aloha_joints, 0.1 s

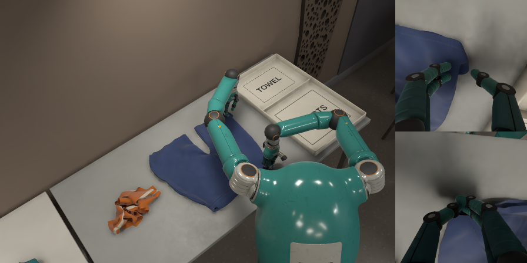R joints 110 20 -72 107 87 -95 -26, 322 95 831, -4 -3 -100, -72 69 1, 0, tips 0 -2 145, 12 -2 144, -12 8 149. L joints 107 50 -70 49 -93 96 -20, 659 280 850, -7 6 -100, 74 -67 -10, 37, tips 0 27 146, 12 -27 146, -12 -27 147. Torso joints 382. Base. Camera -723 309 2367, 63 7 -77, 2 -100 -7
[1.869, 0.869, -1.223, 0.848, -1.623, 1.675, -0.345, 0.29, 0.000, 0.027, 0.146, 0.012, -0.027, 0.146, -0.012, -0.027, 0.147, 1.923, 0.348, -1.259, 1.871, 1.521, -1.656, -0.452, 0.00, 0.000, -0.002, 0.145, 0.012, -0.002, 0.144, -0.012, 0.008, 0.149, 0.382, 0.000, 0.000, 0.000]

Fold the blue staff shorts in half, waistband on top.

[1.862, 0.835, -1.234, 0.782, -1.631, 1.669, -0.346, 0.29, 0.000, 0.027, 0.146, 0.012, -0.026, 0.146, -0.012, -0.026, 0.146, 1.923, 0.347, -1.259, 1.870, 1.521, -1.656, -0.453, 0.00, 0.000, 0.023, 0.128, 0.012, -0.017, 0.135, -0.012, -0.019, 0.134, 0.382, 0.000, 0.000, 0.000]
